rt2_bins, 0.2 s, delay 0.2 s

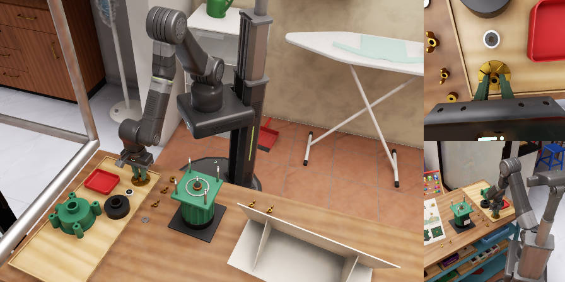R 446 273 32, 0 0 -100, 70 -71 0, 21. Base. Camera 552 1203 1037, -29 -68 -67, -92 38 2

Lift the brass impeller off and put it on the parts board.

0 128 128 137 128 128 128 163 128 128 128
